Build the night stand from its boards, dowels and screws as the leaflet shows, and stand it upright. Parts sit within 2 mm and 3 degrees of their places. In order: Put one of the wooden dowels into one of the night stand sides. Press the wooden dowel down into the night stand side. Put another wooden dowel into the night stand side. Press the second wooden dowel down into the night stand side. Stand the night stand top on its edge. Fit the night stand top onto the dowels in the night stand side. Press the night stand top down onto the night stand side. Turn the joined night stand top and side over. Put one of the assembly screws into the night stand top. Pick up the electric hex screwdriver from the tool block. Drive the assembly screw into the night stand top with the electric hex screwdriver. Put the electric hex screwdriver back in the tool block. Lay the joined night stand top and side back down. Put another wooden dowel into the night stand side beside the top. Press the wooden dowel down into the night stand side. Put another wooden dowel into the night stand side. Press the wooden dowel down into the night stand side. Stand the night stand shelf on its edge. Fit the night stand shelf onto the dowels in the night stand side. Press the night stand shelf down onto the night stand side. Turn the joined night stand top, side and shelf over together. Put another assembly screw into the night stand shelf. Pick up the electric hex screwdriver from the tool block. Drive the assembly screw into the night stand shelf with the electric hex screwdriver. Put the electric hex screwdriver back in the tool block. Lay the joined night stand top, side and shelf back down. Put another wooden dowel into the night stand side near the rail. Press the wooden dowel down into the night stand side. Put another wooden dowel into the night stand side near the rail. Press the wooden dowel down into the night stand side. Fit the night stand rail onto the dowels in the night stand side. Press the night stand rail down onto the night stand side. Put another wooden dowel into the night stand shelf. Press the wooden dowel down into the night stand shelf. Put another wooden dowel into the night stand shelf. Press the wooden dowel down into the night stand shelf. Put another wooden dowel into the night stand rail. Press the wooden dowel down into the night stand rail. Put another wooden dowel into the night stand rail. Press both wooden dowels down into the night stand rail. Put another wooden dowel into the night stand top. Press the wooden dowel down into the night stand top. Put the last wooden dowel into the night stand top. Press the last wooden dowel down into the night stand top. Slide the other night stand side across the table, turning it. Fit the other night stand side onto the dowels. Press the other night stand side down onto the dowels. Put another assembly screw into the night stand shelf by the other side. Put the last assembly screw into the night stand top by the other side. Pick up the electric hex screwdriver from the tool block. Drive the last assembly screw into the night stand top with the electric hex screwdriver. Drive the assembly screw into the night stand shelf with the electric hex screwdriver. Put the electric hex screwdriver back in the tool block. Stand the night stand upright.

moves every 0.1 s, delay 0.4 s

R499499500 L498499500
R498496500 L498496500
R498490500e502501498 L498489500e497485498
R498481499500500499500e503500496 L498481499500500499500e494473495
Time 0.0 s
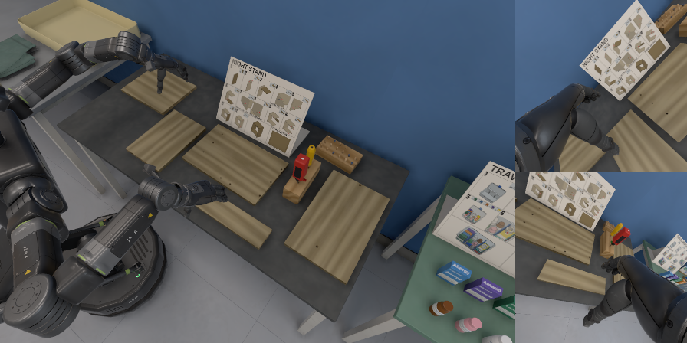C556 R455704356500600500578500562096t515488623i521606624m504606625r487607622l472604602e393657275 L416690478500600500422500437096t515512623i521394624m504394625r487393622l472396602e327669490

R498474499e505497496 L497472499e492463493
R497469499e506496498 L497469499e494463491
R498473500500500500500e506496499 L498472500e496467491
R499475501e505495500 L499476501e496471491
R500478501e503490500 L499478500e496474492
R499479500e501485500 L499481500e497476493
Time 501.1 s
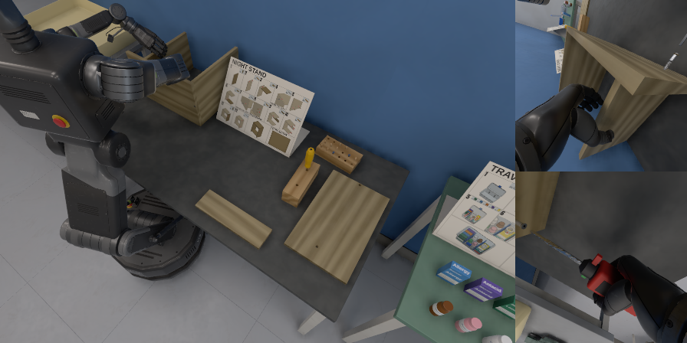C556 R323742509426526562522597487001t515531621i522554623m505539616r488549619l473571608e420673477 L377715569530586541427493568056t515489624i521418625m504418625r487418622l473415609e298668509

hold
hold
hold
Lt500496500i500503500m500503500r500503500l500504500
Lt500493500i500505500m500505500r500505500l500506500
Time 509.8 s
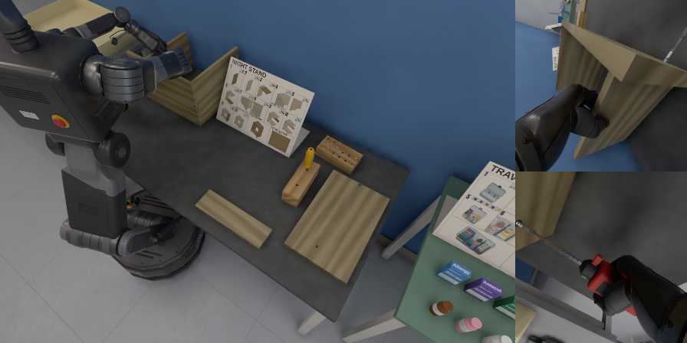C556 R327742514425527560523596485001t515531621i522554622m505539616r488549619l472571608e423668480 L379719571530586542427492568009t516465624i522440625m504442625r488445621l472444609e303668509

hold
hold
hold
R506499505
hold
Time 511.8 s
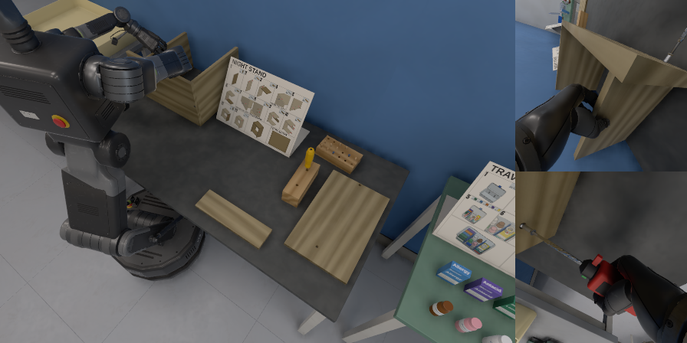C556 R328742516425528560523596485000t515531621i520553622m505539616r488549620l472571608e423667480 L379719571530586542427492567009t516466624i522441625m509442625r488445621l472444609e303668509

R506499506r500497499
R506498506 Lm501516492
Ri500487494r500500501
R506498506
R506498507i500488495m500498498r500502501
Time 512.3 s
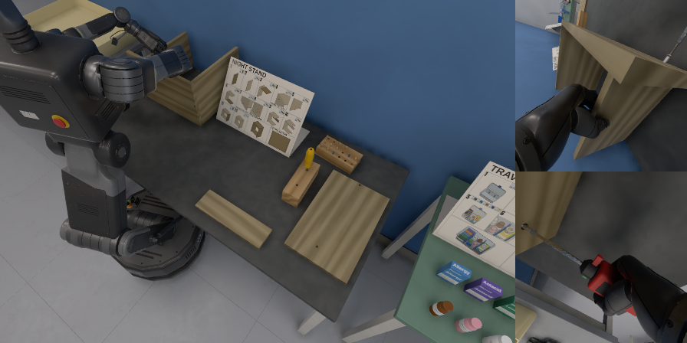C556 R329742516425528560524596485001t514531621i520553622m505539616r488550620l472571608e423666480 L379719571530586542427492567009t515466624i521441625m503443625r487445621l472444609e303668509

Ri500490497r500502500
R507498507i500491498r500501500
Rm500498499r500496498
Ri500489495r501494497
R507498506i499487495r501496498
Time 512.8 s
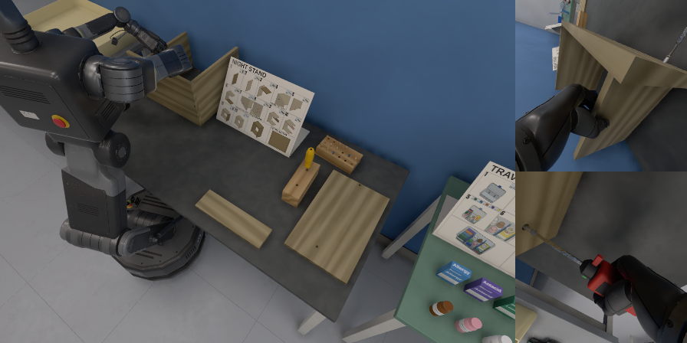C556 R329742517425528560524596485000t515531621i520552621m505539616r488552621l472571608e423666481 L379719571530586542427492568009t515466624i521441625m503443625r487445621l472444609e303668509

Rr500500501
R507498507r500500501
R507499507
Ri501489496r500502500
R508499507
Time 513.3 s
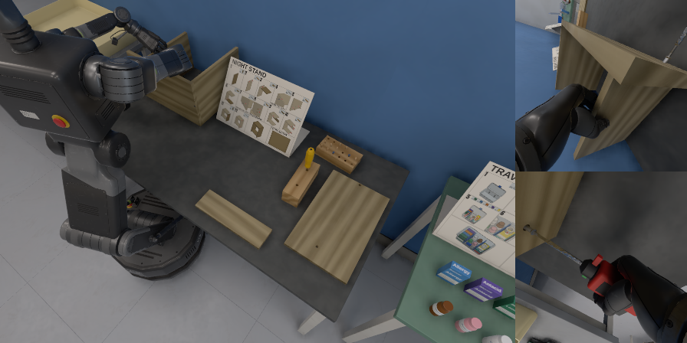C556 R329742517425528560524596485000t515531621i520553622m505540616r488549619l472571608e423666481 L379719571530586542427492568009t515466624i521441625m503443625r487445622l472444609e303668509

Rr500500499
R508498508r501495498
R508498508
R508498508
R508498508t507541478i498483491m500503503r500499500l501497501
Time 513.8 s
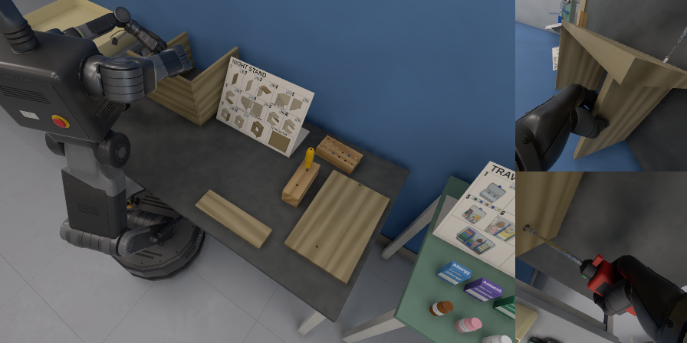C556 R329742517425528560523596485000t514531621i521553622m505539616r488552620l472571608e423666481 L379719571530586542427492568009t515466624i521441625m503443625r487445622l472444609e303668509

R509498508r500501501
hold
R509499509i498488494r500502501
hold
R510498509m500499500
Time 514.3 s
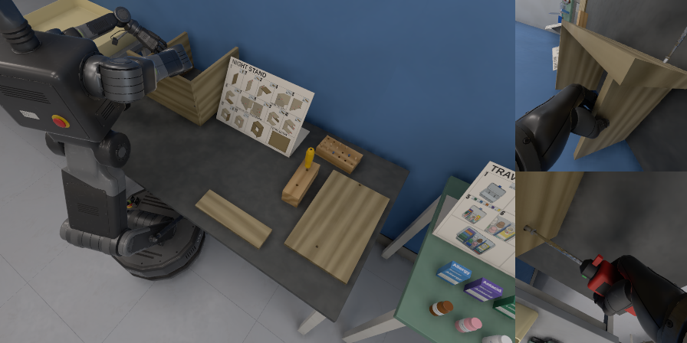C556 R329742517425528560523596485000t515531621i522550620m505541617r488548619l472571609e423666481 L379719571530586542427492568009t515466624i521441625m503443625r487445622l472444609e303668509

Rr500499499
hold
R510499509
Rm500500499r500498499
R510498509
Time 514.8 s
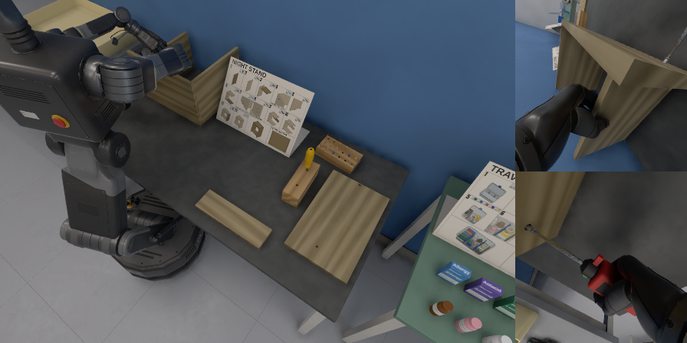C556 R329742518425528559524596485000t515532621i521548619m505542619r488550620l471571609e423665481 L379719571530586542427492567009t515466624i521441625m503443625r487445622l472444609e304668509

hold
R511499509
R511499510
hold
hold
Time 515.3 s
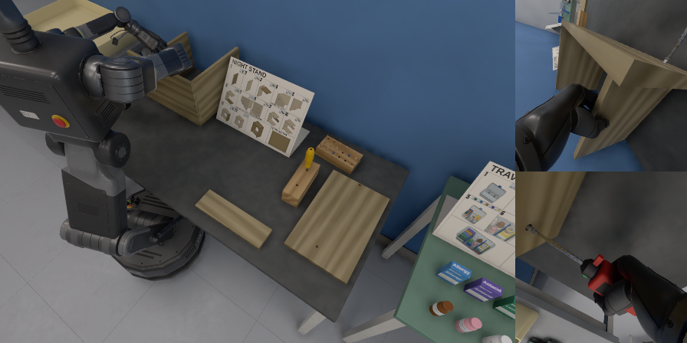C556 R329742518424528559523596485000t515532621i521548619m505542618r488548619l471571609e423665481 L379719571530586542427492567009t515466624i521441625m503442625r487445622l472444609e304668509

R511498509 Lt509450466r501507497
R511498509
hold
R511499510
hold
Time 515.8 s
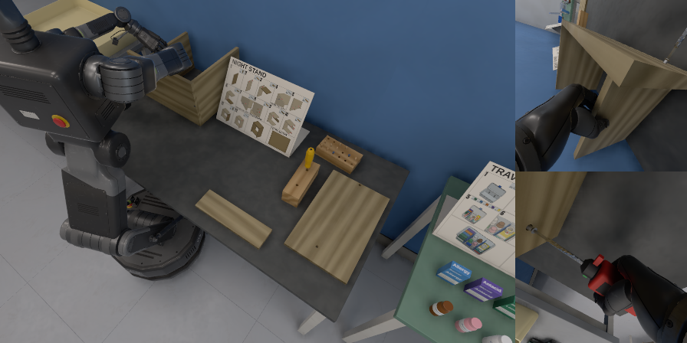C556 R330742519424528559524596485000t515532620i520548619m505542618r488548619l471571609e423665481 L379719571530586542427492567009t515466624i521441625m503442625r487445622l472444609e304668509

hold
hold
hold
hold
hold
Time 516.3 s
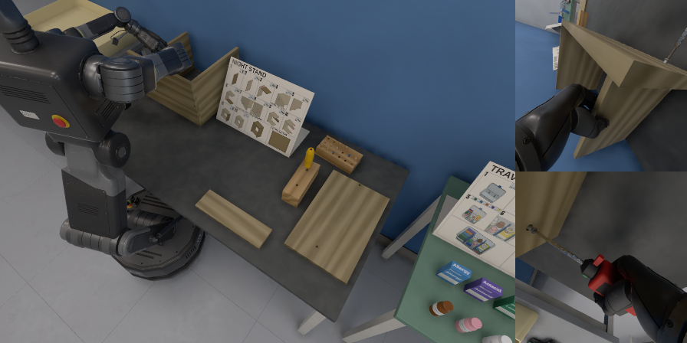C556 R330742519424528559524596485000t515532620i520548619m505542618r488548619l471571609e423665481 L379719571530586542427493567009t515466624i521440625m503442625r487444622l472444609e304668509

hold
R505499503
R500499498
R499499496501500501500
R499498495500500501500e503506496
